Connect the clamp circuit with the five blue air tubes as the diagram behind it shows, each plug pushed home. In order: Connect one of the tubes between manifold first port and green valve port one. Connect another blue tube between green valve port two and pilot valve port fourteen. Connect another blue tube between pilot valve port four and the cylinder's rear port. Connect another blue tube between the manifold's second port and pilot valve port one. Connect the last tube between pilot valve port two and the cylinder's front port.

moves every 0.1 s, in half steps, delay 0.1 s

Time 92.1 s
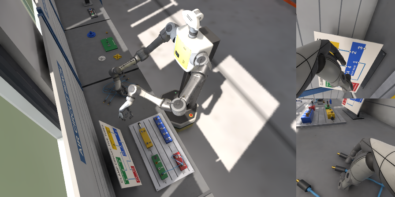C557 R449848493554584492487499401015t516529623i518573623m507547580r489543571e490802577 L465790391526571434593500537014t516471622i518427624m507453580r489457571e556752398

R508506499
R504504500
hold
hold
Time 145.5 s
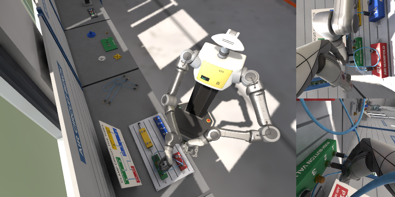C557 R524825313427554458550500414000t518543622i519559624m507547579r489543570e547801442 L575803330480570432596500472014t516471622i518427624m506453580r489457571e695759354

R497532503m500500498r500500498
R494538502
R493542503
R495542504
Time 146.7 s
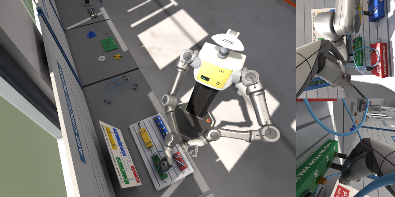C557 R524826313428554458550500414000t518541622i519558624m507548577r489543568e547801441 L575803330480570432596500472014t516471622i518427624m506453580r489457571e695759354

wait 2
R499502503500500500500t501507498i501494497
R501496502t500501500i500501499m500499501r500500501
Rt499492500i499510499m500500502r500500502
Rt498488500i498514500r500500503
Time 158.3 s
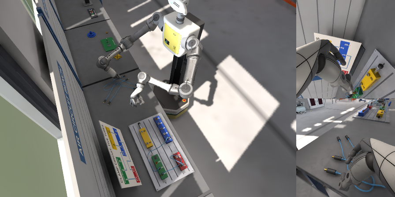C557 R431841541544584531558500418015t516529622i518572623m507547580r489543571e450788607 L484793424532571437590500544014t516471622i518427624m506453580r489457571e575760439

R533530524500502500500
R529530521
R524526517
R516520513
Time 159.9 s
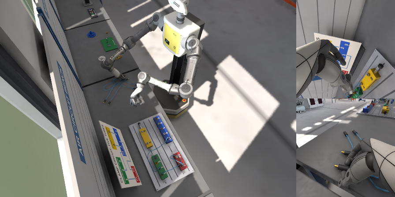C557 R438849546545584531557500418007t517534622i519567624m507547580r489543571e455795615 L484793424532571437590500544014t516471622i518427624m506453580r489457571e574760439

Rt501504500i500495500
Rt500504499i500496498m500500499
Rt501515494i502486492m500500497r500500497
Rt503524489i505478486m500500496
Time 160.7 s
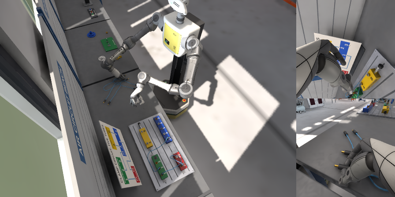C557 R438849546545584531557500418000t518539621i519563623m507547575r489543567e455795615 L484793424531571437590500544014t516471622i518427624m506453580r489457571e575760439

R503446501500504500500t501518493i503482490m500500497r500501497 L483512511500532500500
R503418501500508500500t500512496i502487494m500500497r500501497e471470530 L473518515500546500500
R502398499500510500500t501512496m500500497r500501497e465460537 L466522517501558502500
R501386497500514500500t501515494i502484492m500500497r500501497 L460526518501568502500
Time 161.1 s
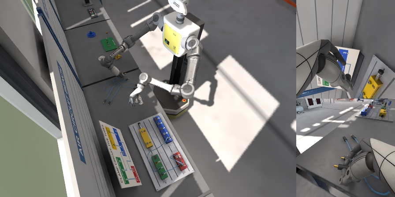C557 R438837546545584530554501416001t518538622i519563623m507547571r489544563e450791622 L478797426515571431598499520014t516471622i518427624m506453580r489457571e581760437

R502382495499516498500t502518492i504482490m500501497 L459528516501572502500
R502380495499516498500t502521491i504480488r500501499 L461528515501572502500
R502380493499516498500t502523489i503477486r500502499 L461526515501568502500e521478492
R503380490499518498500t503526488i506475484 L466522511501560502500e508474493
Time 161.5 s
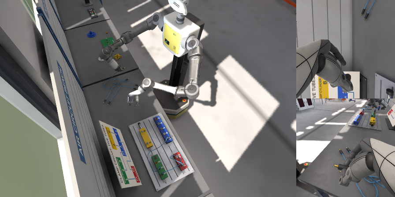C557 R438813545548584524545500410001t518538622i519562623m507548568r489546560e446785627 L468803429480571432596499471014t516471622i518427624m506453580r489457571e587757436

R504382488499518498500t503526488 L473516508501548502500e498476494
R505382485499518498500t502526488i505476484 L483510506501532502500e494482496
R504382483499518498500t502526488 L491504504501516502500e493488498
R505382481499516498500t502526488 L496498501501506502500
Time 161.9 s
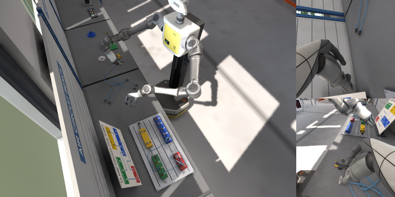C557 R439789541551584517533500405000t518539621i519562623m507548568r489547560e441776627 L462806431461570440583499445014t516471622i518427624m506453580r489457571e587753435

R507384478500516500500t502526488 L501498502
R508388476502516499500t502526488
R506386472499518498500t502526488
R507386469499518498500t502524489i505477486
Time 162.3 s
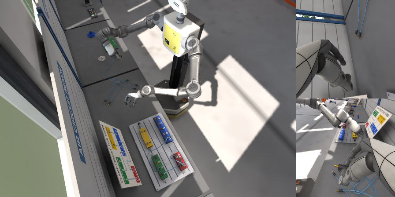C557 R440765536553584512521501402000t518539622i519562623m507548568r489547560e436765623 L462806431460570441583500444014t516471622i518427624m506453580r489457571e587753435

R509388467500518500500t501519492i503481489
R511390462500518500500t501514494i503486492m500501499
R511392457500516500500t500511496i501489494
R512394454500516500500t501511496
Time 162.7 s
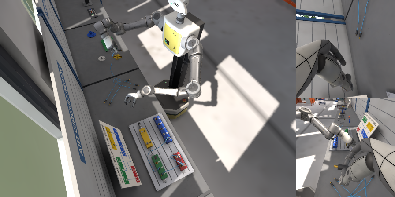C557 R441742528554584505509501400001t518538622i521563623m507549567r489547560e433751615 L462806431460570441583500444014t516471622i518427624m506453580r489457571e587753435

R511396451498518501500t501512496
R512396448498518501500t501515494i503486493
R513398444497518499500t501513495i503487494
R515402439498518501500t501516494i503485492m500499501
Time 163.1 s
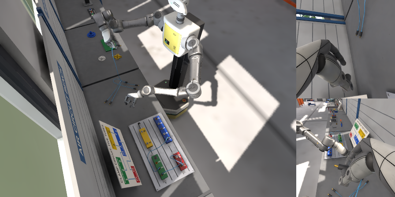C557 R443721517554584499497501400002t518538622i520563623m507549567r489547560e432736604 L462806431460570441583500444014t516471622i518427624m506453580r489457571e587753435

R515406434498518501500t501518492i502482490
R516410431500518500500t502521491i503480488
R517414427500518500500t502524489i502478486
R517420423498518501500t503526488i504476484
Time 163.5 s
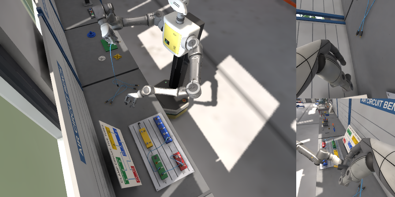C557 R445702502554584492484501401001t518538622i519562623m507548568r489547560e436719591 L462806431460570441583500444014t516471622i518427624m506453580r489457571e587753435

R518424418498518501500t503526487
R518430414498518501500t503526487
R519434409499518503500t502526488
R520442407499518503500t502525488
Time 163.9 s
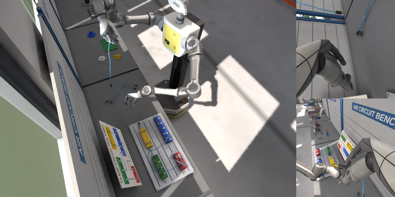C557 R448686484553584486473501404000t518539621i519562623m507548568r489547560e446703576 L462806431460570441583500444014t516471622i518427624m506453580r489457571e587753435

R521448404498518501500t502526488
R519458409496516501500t502526488
R515468421497516503500t502526488 L501498504
R511480444499512503500t502526488
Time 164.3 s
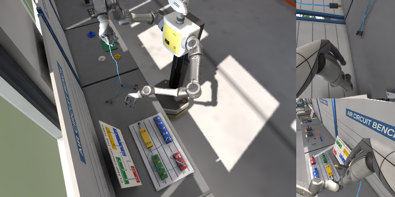C557 R452677466551584481463501407000t518539621i519562623m507548568r489547560e459691564 L462806431460570441583500444014t516471622i518427624m506453580r489457571e587753435

R507490467499508503500t502526488
R502498489t502526488
Rt502524489i505478486
Rt501518492i504482490m500501499
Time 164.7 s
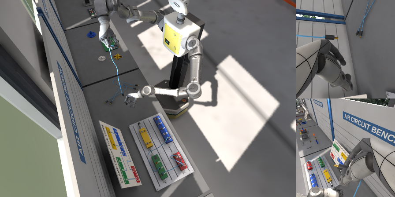C557 R453674456549584478458501409000t518539621i519562623m507548568r489547560e474681556 L462806431460570441583500444014t516471622i518427624m506453580r489457571e587753435

R501502508t500513495i502487493m500501498r500500499
Rt500511496i502489495
Rt500511496m500499500
Rt500512496r500500501
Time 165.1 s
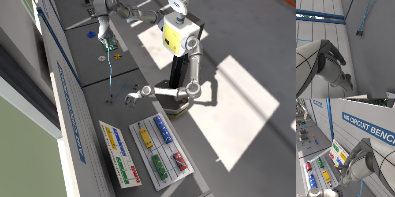C557 R452674456549584477458500409002t518538622i519563623m507549566r489547559e474681556 L462806431460570441583500444014t516471622i518427624m506453580r489457571e587753435

Rt500512496m500500501
Rt500512495
Rt500512495 L498498505
Rt500512495
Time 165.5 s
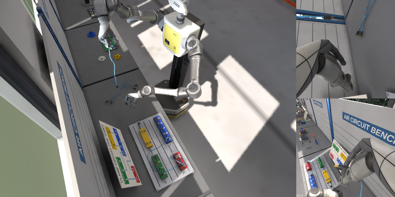C557 R452674456549584477458500409002t518538622i519563623m507549567r489547560e474681556 L462806431460570441583500444014t516471622i518427624m506453580r489457571e587753435

Rt500512496
Rt500512496
Rt500512496
Rt500512495
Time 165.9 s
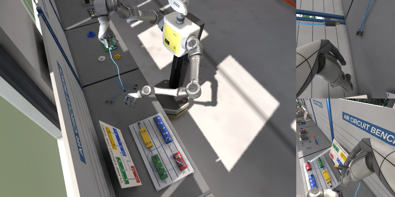C557 R453674456549584477458500409002t518538622i519563623m507549567r489547560e474681556 L462806431460570441583500444014t516471622i518427624m506453580r489457571e587753435

Rt500512495
Rt500512495
Rt500512496
Rt500512496i502489494
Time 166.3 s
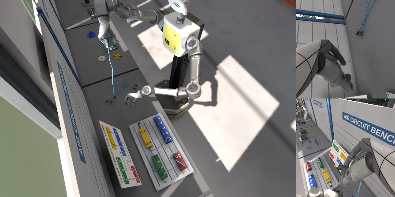C557 R452674456549584477458500409002t518538622i519563623m507549567r489547560e474681556 L462806431460570441583500444014t516471622i518427624m506453580r489457571e587753435

Rt500512496
Rt500512495
Rt500512495
Rt500512496
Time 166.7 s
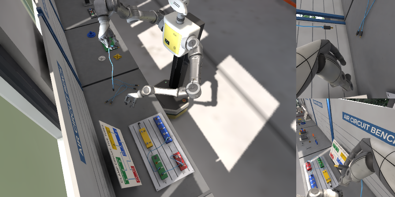C557 R453674456549584477458500409002t518538622i519563623m507549567r489547560e474681556 L462806431460570441583500444014t516471622i518427624m506453580r489457571e587753435

Rt500512496
Rt500512496
Rt500512495
Rt500512495
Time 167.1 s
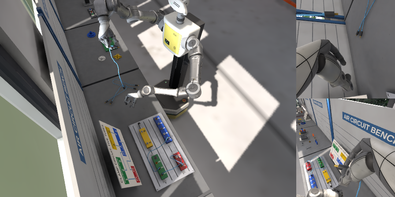C557 R453674456549584477458500409002t518538622i519563623m507549567r489547560e474681556 L462806431460570441583500444014t516471622i518427624m506453580r489457571e587753435

Rt500512496
Rt499512496
Rt499512496
Rt499512495
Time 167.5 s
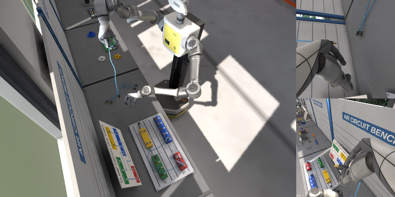C557 R453674456549584477458500409002t518538622i519563623m507549567r489547560e474681556 L462806431460570441583500444014t516471622i518427624m506453580r489457571e587753435

Rt499512495
Rt499512496
Rt499512496
Rt499512496
